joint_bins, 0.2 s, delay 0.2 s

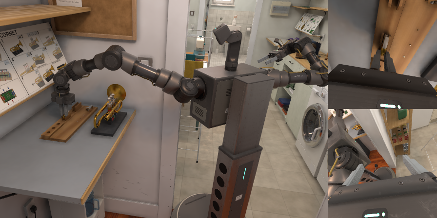R joints 88 124 -42 125 -61 77 -92, 196 -428 302, 32 81 -49, 87 -46 -18, 110. L joints -47 132 -25 57 -15 55 -104, 448 788 57, 5 6 -100, -62 -78 -7, 12. Torso joints 714. Base. Camera -888 944 699, 78 -46 -43, -49 -87 5

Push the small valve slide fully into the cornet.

127 129 127 127 127 129 126 255 141 133 119 134 125 132 126 0 128 128 128 128
